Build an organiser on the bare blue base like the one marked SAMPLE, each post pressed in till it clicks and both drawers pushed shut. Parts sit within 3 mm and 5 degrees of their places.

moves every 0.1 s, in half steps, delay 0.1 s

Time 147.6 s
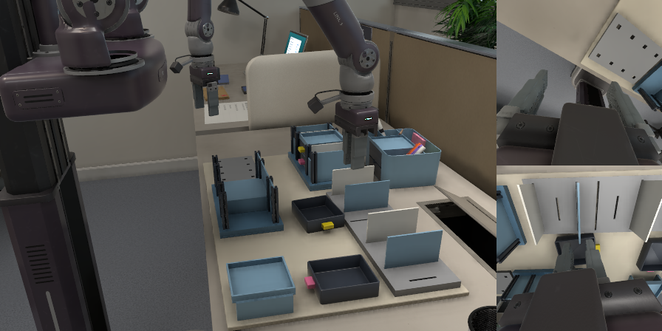C523 R553597475500600500528500404022e508487460 L463590573500600500548500412094e462463573

R533534501502520499500
R513540500502508499500
R502528499
hold
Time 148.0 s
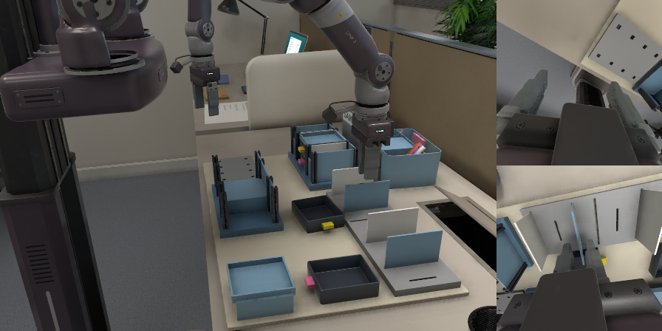C523 R560604475500600500515500401022e511499459 L463590573500600500548500412094e462463573

R499498498
hold
R499500498
R499514498
R499528498
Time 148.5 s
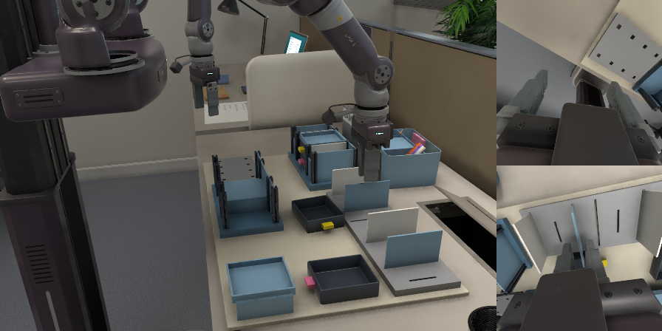C523 R560605475501600500516500401022e511500459 L463590573500600499548500412094e462463573

R499534498
R499532498
R497520500
hold
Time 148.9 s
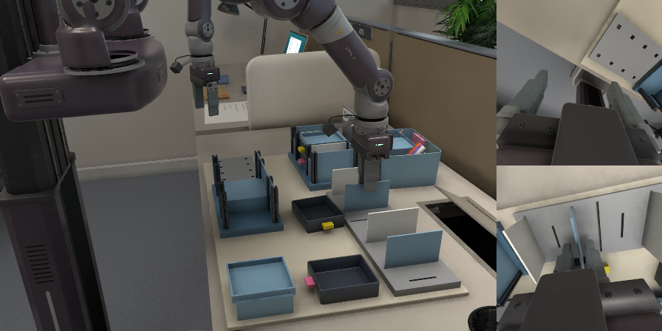C523 R560612475501600500516500401022e511507459 L463590573500600499548500412094e462463573

R499498498
R497498497
R497498497500500500478
hold
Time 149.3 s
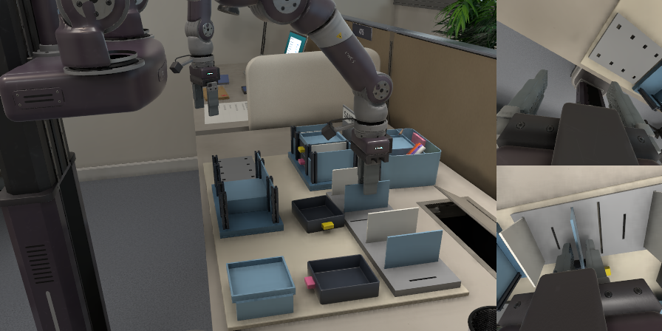C523 R560613476501600500516500401022e511508460 L463590573500600499548500412094e462463573

hold
hold
hold
hold
R499478496
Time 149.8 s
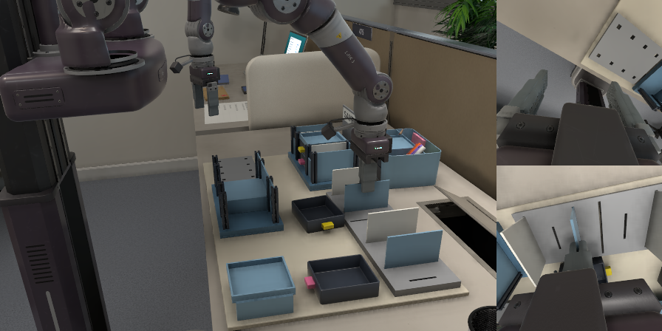C523 R560613476501600501516501401002e511508459 L463590573500600499548500412094e462463573

R496454498
R485428505
R469416516500500500500
R444428530
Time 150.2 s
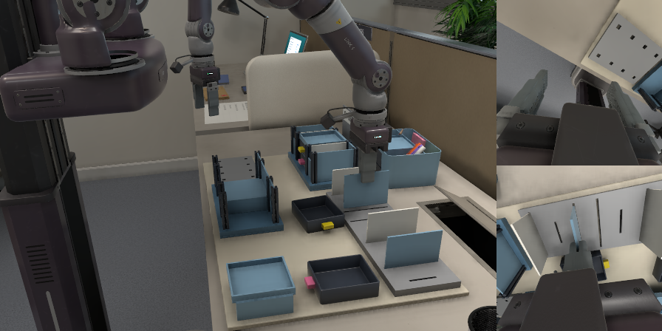C523 R559604476501600501516500401002e510499460 L463590573500600499548500412094e462463573

R422446541
R413460546
R410468549
R410470549
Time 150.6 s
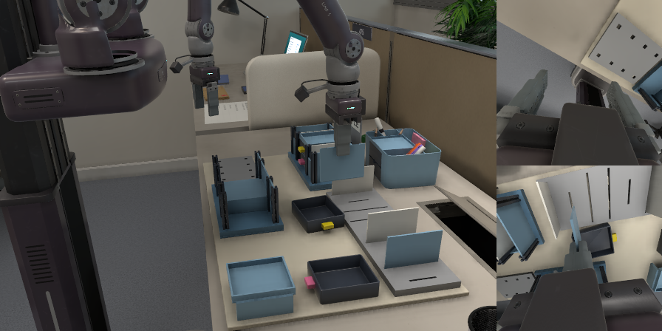C523 R544592485502600501516500401002e503481466 L463590573500600499548500412094e462463573

R410470549
R409470547
R409470547
R409470547
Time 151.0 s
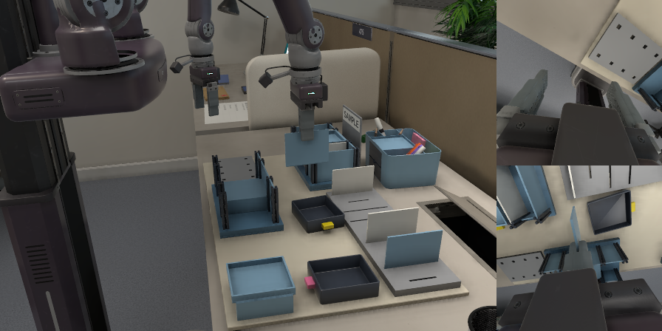C523 R526586495502600501516500401002e492471473 L463590573500600499548500412094e462463573

R409472547
R410470549
R410470549
R411474547
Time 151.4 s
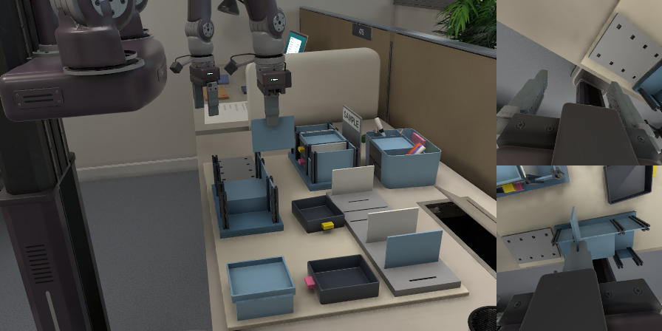C523 R507580506502600501516500401002e480464479 L463590573500600499548500412094e462463573

R413480546
R425506538
R444534530
R468546517
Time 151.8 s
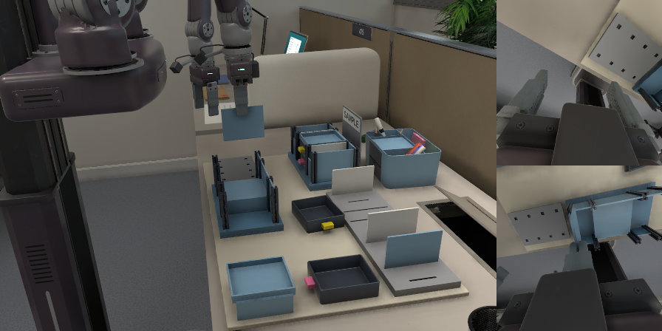C523 R490578516501600501516500401002e469461485 L463590573500600499548500412094e463463573

R488544505500500500500
R496528498
hold
hold
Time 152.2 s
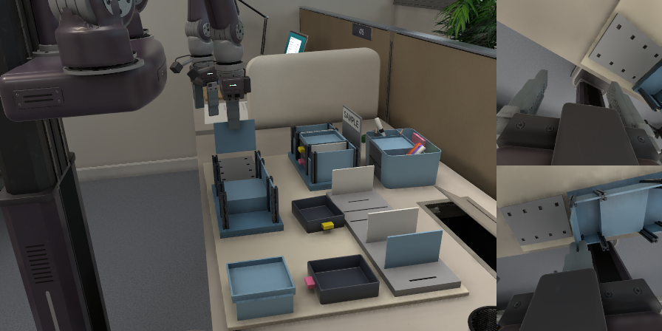C523 R486587518501600500515500401002e469467490 L463590573500600499548500412094e463463573

hold
hold
R499504498
R497510500
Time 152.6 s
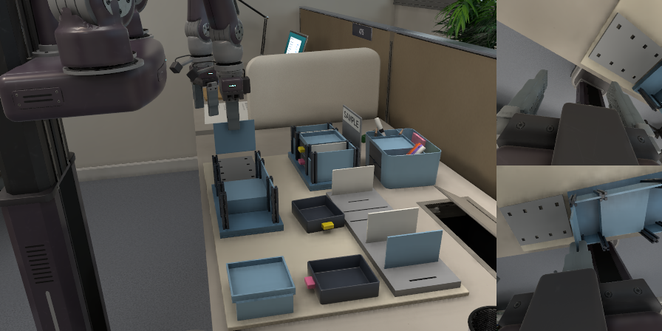C523 R485586518501600500515500401002e469467490 L463590573500600499548500412094e463463573

R497512500
R499516498
R499534498
R499554498
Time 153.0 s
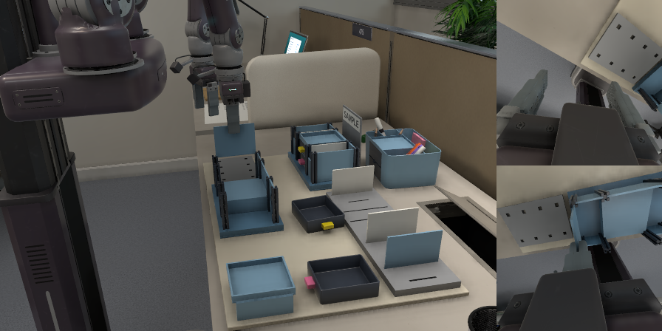C523 R485589518501600500516500401002e469470491 L463590573500600499548500412094e463463573

R499568498
R497574497
R497560497
R499540498
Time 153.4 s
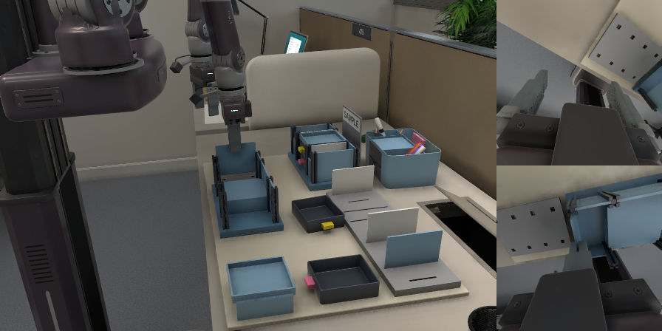C523 R485604519501600500515500401002e471482495 L463590573500600500548500412094e463463573

R499518498
hold
hold
R497500497500500500520
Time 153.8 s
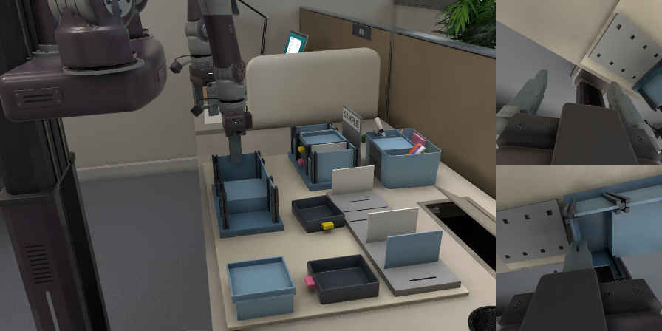C523 R485609519501600500515500401002e472487496 L463590573500600500548500412094e463463573

hold
hold
R499498498
hold
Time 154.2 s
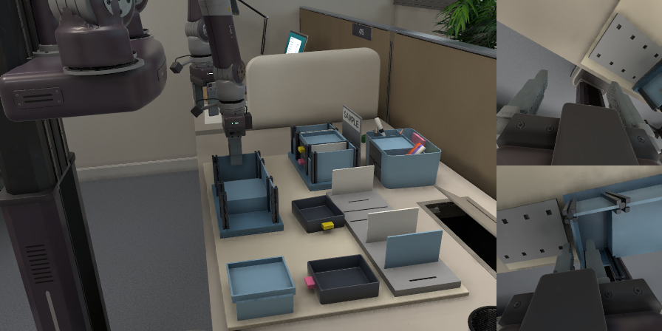C523 R485609518501600500515500401022e472487496 L463590573500600499548500412094e463463573

hold
R499478498
R505458496
R526450491
R551456482
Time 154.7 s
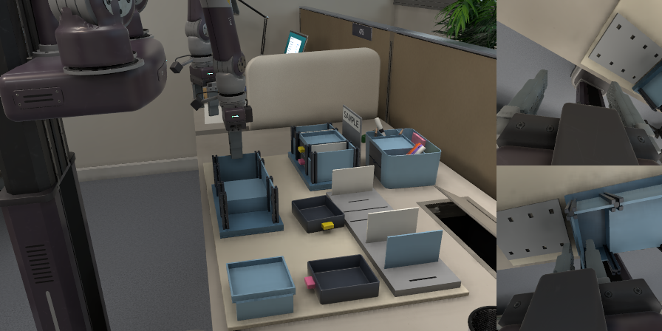C523 R486604518501600500516500401022e472483495 L463590573500600499548500412094e463463573

R575474477
R590492473
R597500469
R597500469
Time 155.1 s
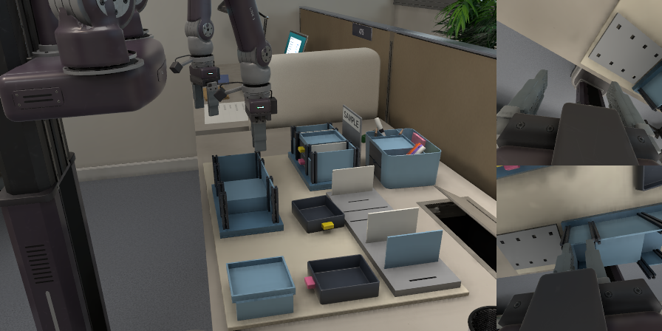C523 R503599513500600500516500401022e481480489 L463590573500600499548500412094e463463573

R597500469
R600500469
R600500469
R600500469
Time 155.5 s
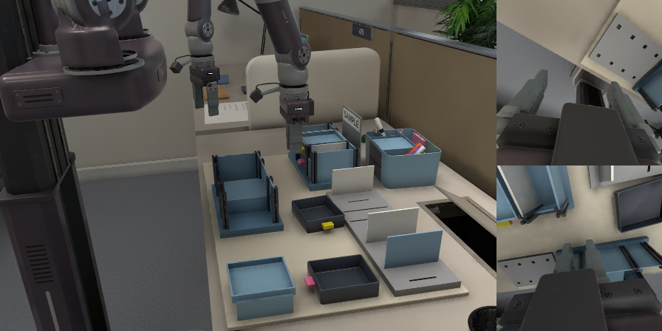C523 R525599507500600500516500401022e492484482 L463590573500600499548500412094e462463573

R602502468
R597502469
R591502471
R581506475
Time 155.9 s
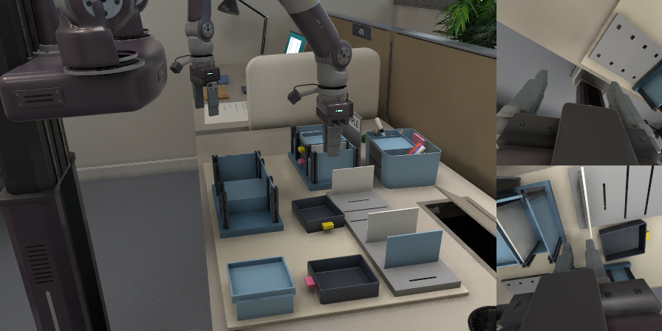C523 R546600500500600500516500401022e502493475 L463590573500600499548500412094e462463573

R554520483
R526532491
R507524496
hold
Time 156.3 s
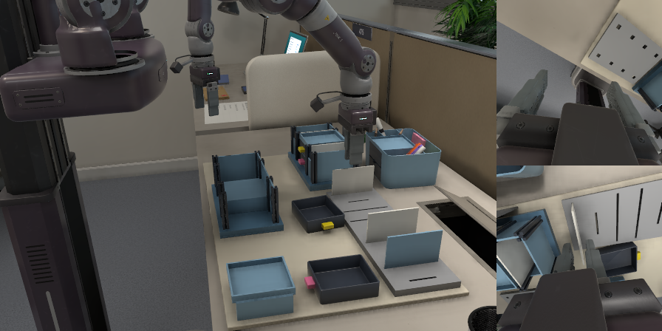C523 R556604497500600500516500401022e507504472 L463590573500600500548500412094e462463573

hold
hold
R499514498
R499530498
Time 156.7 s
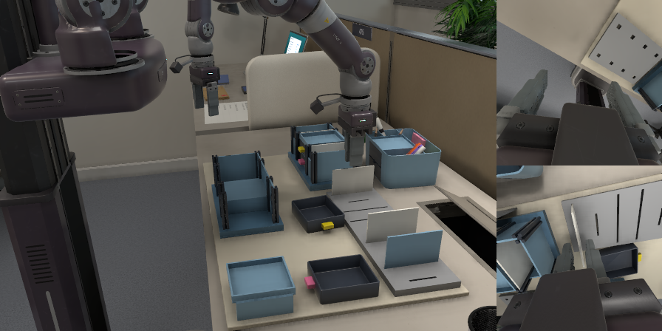C523 R556605497501600500516500401022e507505472 L463590573500600499548500412094e462463573

R499536498
R499532498
R496520498
hold
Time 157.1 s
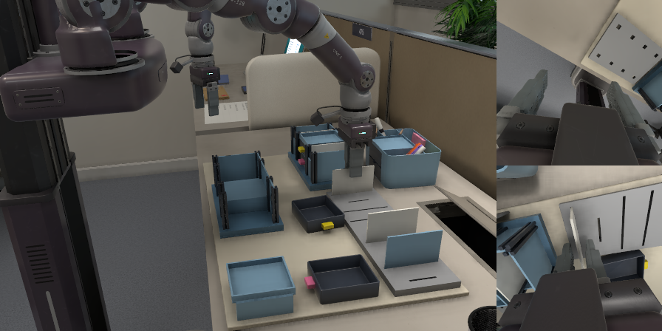C523 R556613497501600500515500401022e506513472 L463590573500600499548500412094e462463573

hold
hold
hold
R499498498500500500478
hold
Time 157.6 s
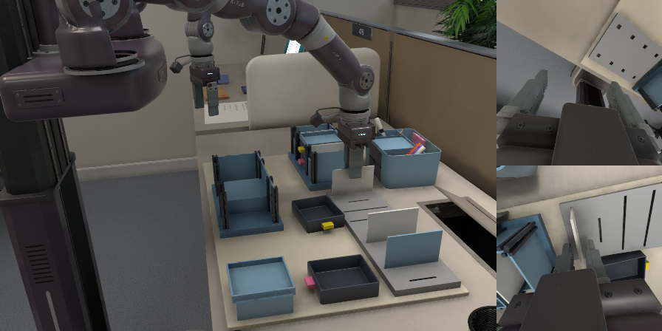C523 R556613497501600500515500401022e506514472 L463590573500600499548500412094e462463573

hold
hold
R498498494500500500500
hold
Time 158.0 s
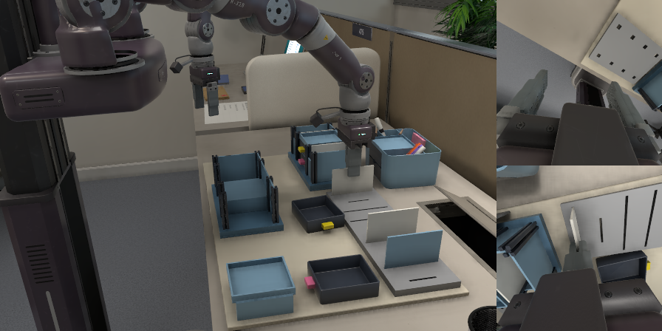C523 R556613498501600500515500401002e506514472 L463590573500600499548500412094e462463573

hold
R499476496
R495450497
R476426500500500500500
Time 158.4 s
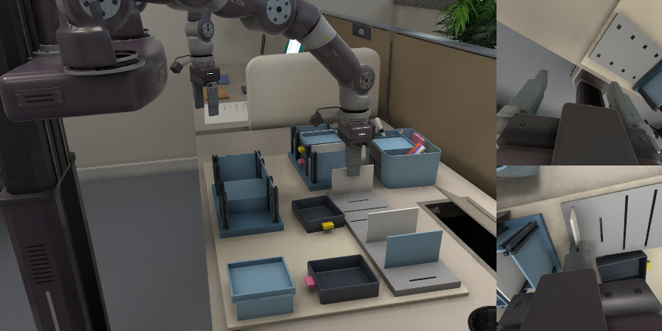C523 R556611498501600501515501401002e506512472 L463590573500600499548500412094e462463573

R450418503
R424428507
R403446507
R395456506
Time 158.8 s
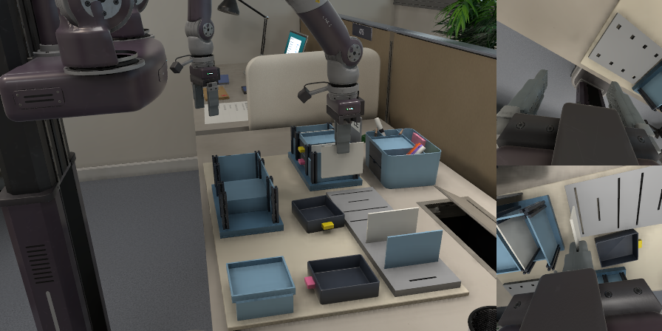C523 R547596499502600501515501401002e503491473 L463590573500600499548500412094e462463573

R395458506
R395460506
R393460508
R393460508
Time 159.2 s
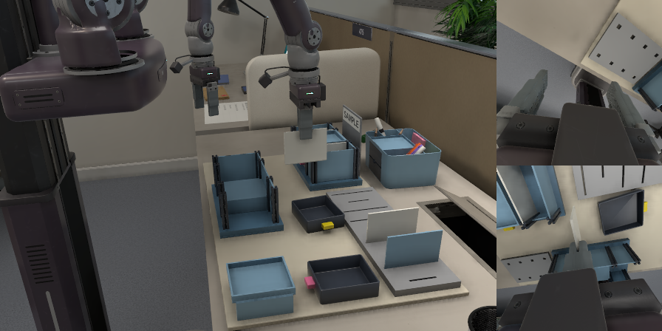C523 R525588501502600501515501401002e492474476 L463590573500600499548500412094e462463573

R393460508
R395462506
R397466507
R410494506
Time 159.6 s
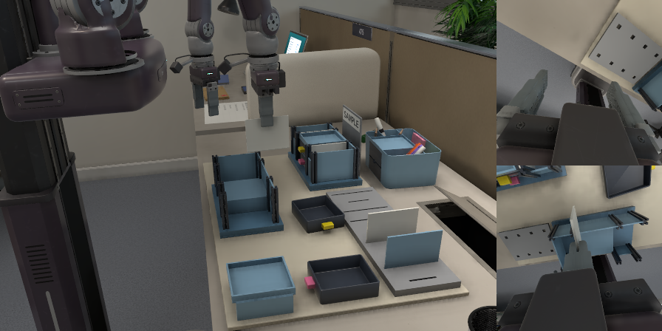C523 R503580503502600501515501401002e478461478 L463590573500600499548500412094e462463573

R427524505498500501500
R456542501
R482544500
R494528500
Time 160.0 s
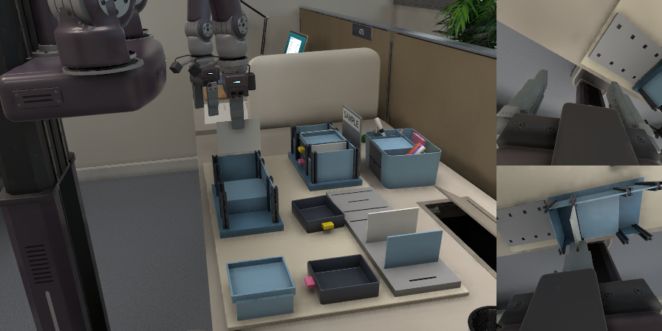C523 R488583505501600500515500401002e471462482 L463590573500600499548500412094e463463573

hold
hold
hold
hold
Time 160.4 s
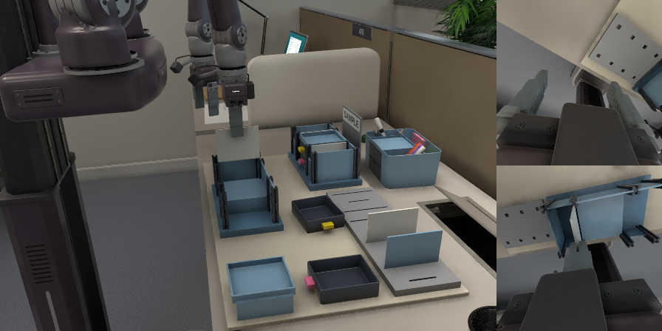C523 R488587505501600500515500401002e472464484 L463590573500600499548500412094e463463573

R499504498
R499510498
R497514497
R496516498
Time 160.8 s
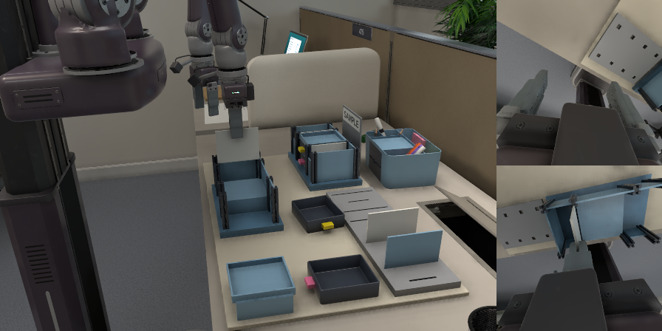C523 R488588505501600500515500401002e472465484 L463590573500600499548500412094e462463573

R497534500
R499552498
R499570498
R499574498
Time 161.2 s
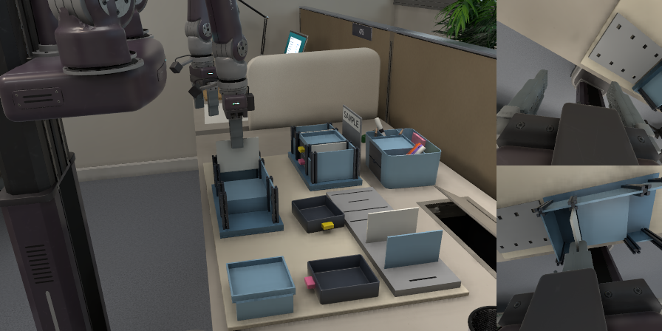C523 R487595505501600500515500401002e474472487 L463590573500600500548500412094e462463573

R499560498
R499538498
R497518497
hold
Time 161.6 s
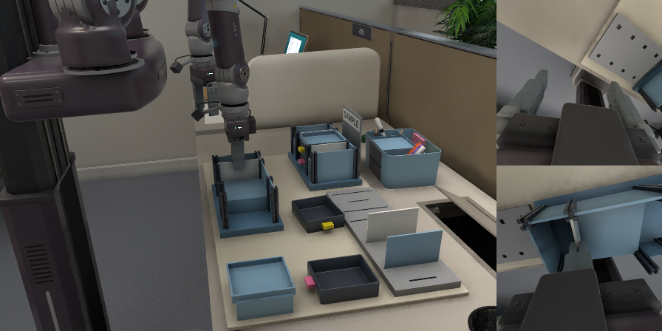C523 R487608505501600500515500401002e477484490 L463590573500600500548500412094e462463573

hold
R499496498
R499492498
R499498498
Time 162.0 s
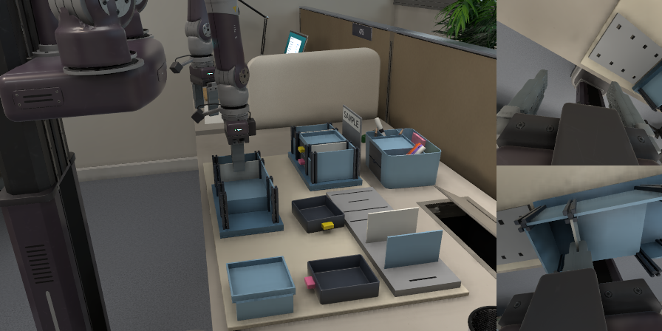C523 R487609505501600500515500401002e477484490 L463590573500600499548500412094e463463573

R499508498
R499508498
hold
hold
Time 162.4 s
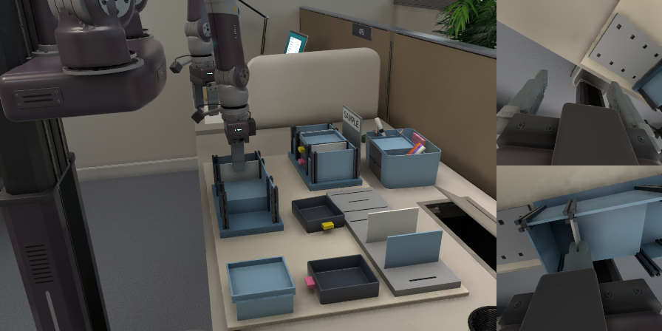C523 R487609505501600500515500401002e477484490 L463590573500600500548500412094e463463573

R499504498500500500520
hold
hold
hold
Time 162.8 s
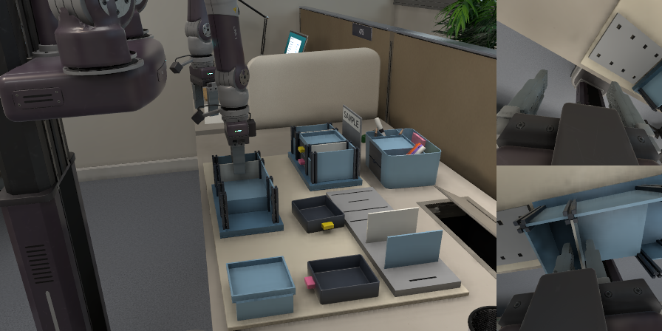C523 R487610505501600500515500401022e477485491 L463590573500600499548500412094e462463573

hold
hold
R499478498
R503456495
R520450480
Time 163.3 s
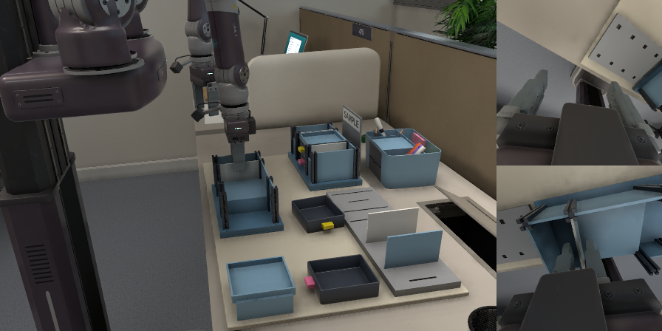C523 R488607505501600500515500401022e476483490 L463590573500600499548500412094e462463573

R540456463
R561474448
R575490437
R582498432
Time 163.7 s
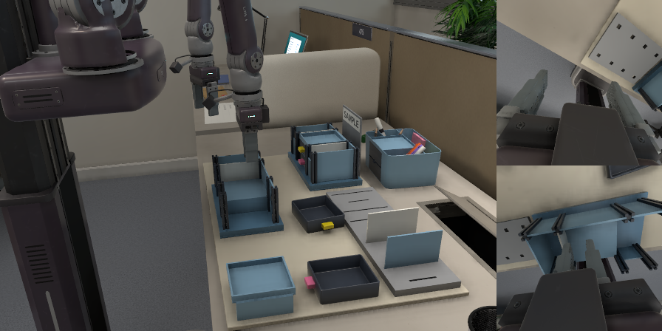C523 R498599496501600501515501401022e481475483 L463590573500600499548500412094e463463573

R582500432
R583500431
R583500431
R583500431
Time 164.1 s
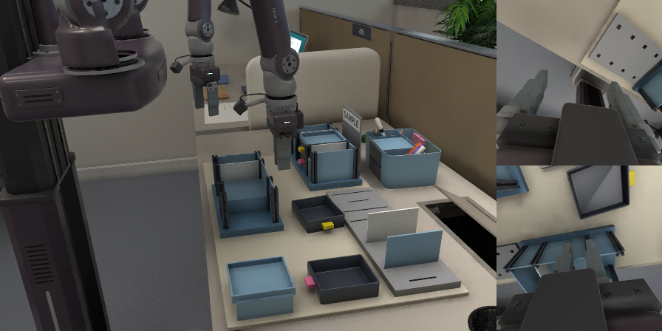C523 R515599482500600501515501401022e493476471 L463590573500600499548500412094e462463573

R585502430
R585502430
R583500431
R583500431
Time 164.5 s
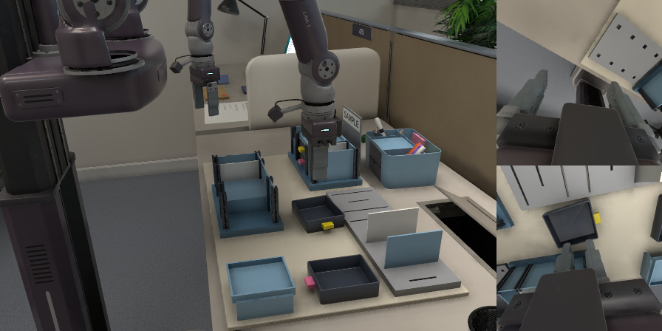C523 R534600468500600501515501401022e502480459 L463590573500600499548500412094e462463573

R586500431
R586500431
R583500431
R577502436
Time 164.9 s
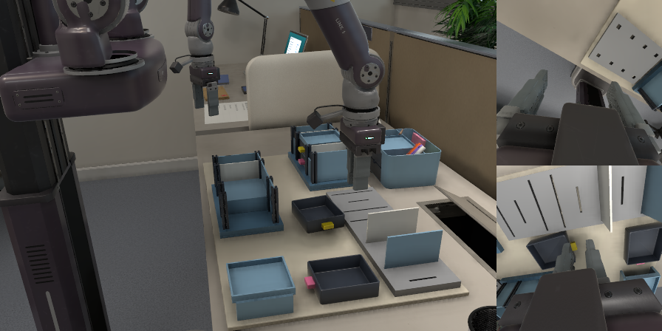C523 R552600453500600500515500401022e509486448 L463590573500600499548500412094e462463573

R569506443
R545520461
R524532479
R508524493
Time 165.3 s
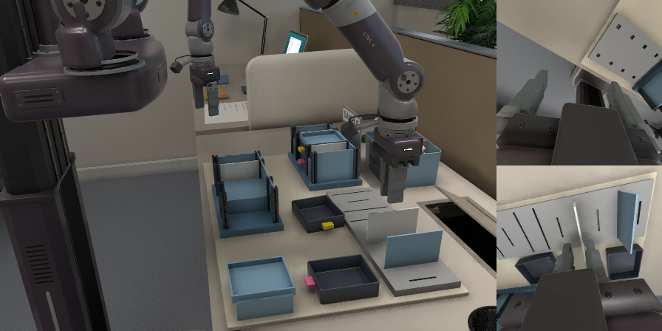C523 R564603443500600500515500401022e514495440 L463590573500600500548500412094e462463573

hold
R500500500502500499500
hold
R499498498
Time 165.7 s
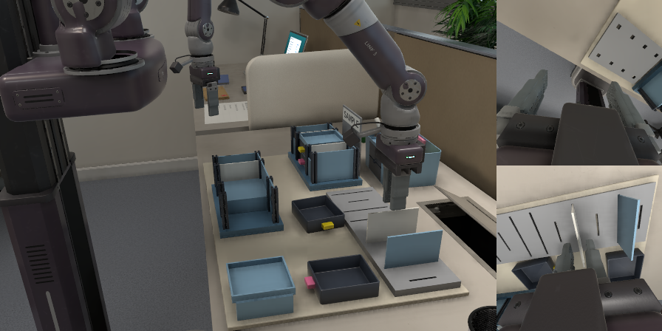C523 R565605443501600501515500401022e514499440 L463590573500600500548500412094e462463573

R497500500
R497514500
R499528498
R499536498
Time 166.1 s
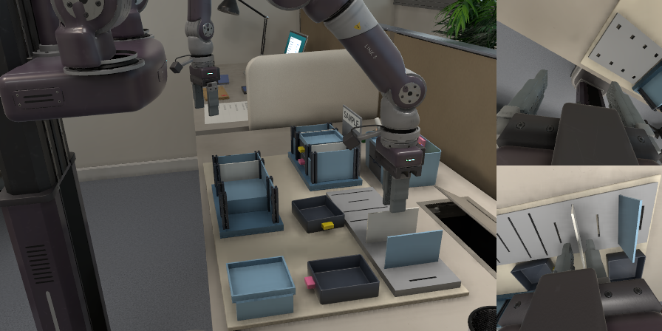C523 R565607443501600501515501401022e514501440 L463590573500600500548500412094e462463573

R499534498
R499520498
hold
hold
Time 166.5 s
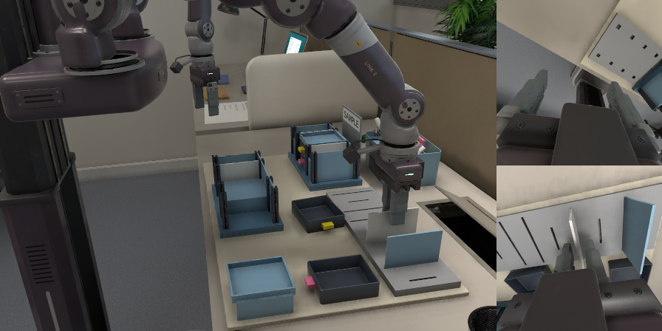C523 R565613443501600501515501401022e514507440 L463590573500600500548500412094e462463573

R497498500500500500478
hold
hold
hold
